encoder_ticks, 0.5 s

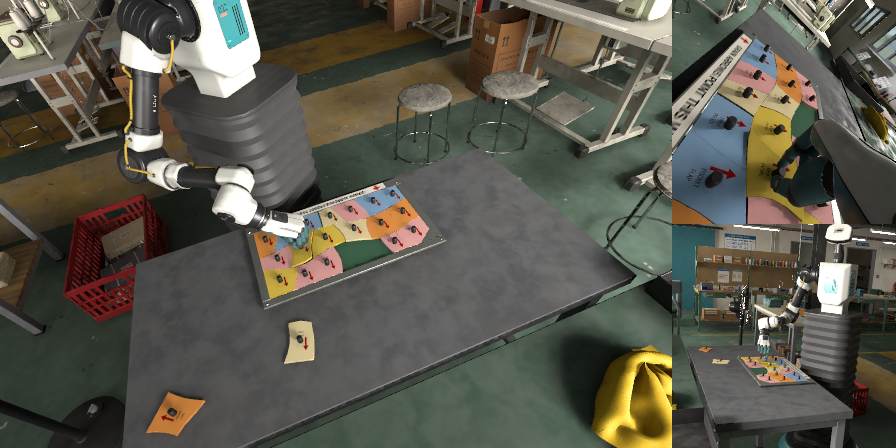R joints -21 26 117 43 -55 -33, 338 -261 35, 10 2 -99, 78 62 9, 0, tips 15 37 125, 15 60 126, 7 44 66, -10 41 58, -22 41 53. Torso joints 445. Base. Camera 808 -686 737, -43 55 -72, 86 50 -13
1814,2349,3376,2541,1418,1675,0,15,37,125,15,60,126,7,44,66,-10,41,58,-22,41,53,445,0,0,2048

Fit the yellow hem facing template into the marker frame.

1861,2323,3352,2522,1326,1687,0,15,44,123,17,52,123,7,44,65,-10,42,58,-21,41,53,445,0,0,2048
